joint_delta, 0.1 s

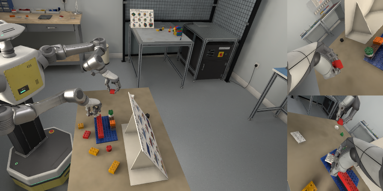R joints 89 45 -87 117 68 -43 37, 577 50 80, 0 0 -100, 44 90 0, 13, tips 16 30 122, 18 71 123, 7 48 70, -11 45 62. L joints 71 72 -65 133 55 -89 94, 602 250 143, 0 0 -100, -96 -28 0, 25, tips 15 -29 133, 26 -70 135, 7 -70 135, -11 -47 60. Torso joints 600. Base. Camera 1134 -664 884, -25 76 -59, 93 36 7

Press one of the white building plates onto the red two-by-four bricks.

R485491508498420447626487t500504499i500497499m500500500r500500500 L500500500500500500500485t494459482i497521492m499518492r500501500
